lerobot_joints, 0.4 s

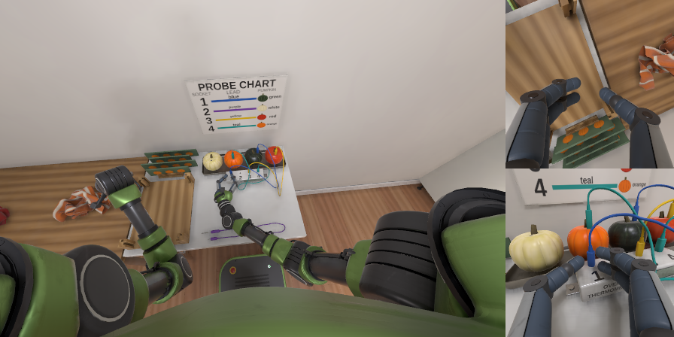R joints -50 4 66 56 30 39, 557 76 922, 97 -25 -2, -25 -97 3, 16, tips 0 -16 145, 12 16 146, -12 18 146. L joints 28 2 125 150 84 25, 419 493 1044, 0 20 -98, 45 88 18, 26, tips 0 22 145, 12 -21 147, -12 -21 147. Torso joints 709. Base. Camera 103 -5 1701, 54 -5 -84, -10 -100 0
{"right_j1.pos": -49.7, "right_j2.pos": 4.0, "right_j3.pos": 66.2, "right_j4.pos": 55.7, "right_j5.pos": 29.9, "right_j6.pos": 38.6, "right_grip.pos": 13, "right_thumb_x.pos": 0.0, "right_thumb_y.pos": -16.3, "right_thumb_z.pos": 144.5, "right_index_x.pos": 11.5, "right_index_y.pos": 16.2, "right_index_z.pos": 145.9, "right_middle_x.pos": -11.5, "right_middle_y.pos": 17.9, "right_middle_z.pos": 146.1, "left_j1.pos": 28.2, "left_j2.pos": 1.8, "left_j3.pos": 124.8, "left_j4.pos": 150.0, "left_j5.pos": 84.3, "left_j6.pos": 24.6, "left_grip.pos": 20, "left_thumb_x.pos": 0.0, "left_thumb_y.pos": 22.1, "left_thumb_z.pos": 145.3, "left_index_x.pos": 11.5, "left_index_y.pos": -20.6, "left_index_z.pos": 146.8, "left_middle_x.pos": -11.5, "left_middle_y.pos": -20.6, "left_middle_z.pos": 146.8, "t1.pos": 709.1, "forward.pos": 0.0, "left.pos": 0.0, "turn_left.pos": 0.0}

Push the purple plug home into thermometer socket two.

{"right_j1.pos": -63.4, "right_j2.pos": -1.4, "right_j3.pos": 80.6, "right_j4.pos": 77.3, "right_j5.pos": 44.6, "right_j6.pos": 43.2, "right_grip.pos": 17, "right_thumb_x.pos": 0.0, "right_thumb_y.pos": -19.8, "right_thumb_z.pos": 145.5, "right_index_x.pos": 11.5, "right_index_y.pos": 18.6, "right_index_z.pos": 146.9, "right_middle_x.pos": -11.5, "right_middle_y.pos": 18.9, "right_middle_z.pos": 146.1, "left_j1.pos": 28.1, "left_j2.pos": 1.8, "left_j3.pos": 124.7, "left_j4.pos": 150.0, "left_j5.pos": 84.3, "left_j6.pos": 24.6, "left_grip.pos": 20, "left_thumb_x.pos": 0.0, "left_thumb_y.pos": 21.6, "left_thumb_z.pos": 146.1, "left_index_x.pos": 11.5, "left_index_y.pos": -20.9, "left_index_z.pos": 146.9, "left_middle_x.pos": -11.5, "left_middle_y.pos": -20.9, "left_middle_z.pos": 146.9, "t1.pos": 709.2, "forward.pos": 0.0, "left.pos": 0.0, "turn_left.pos": 0.0}
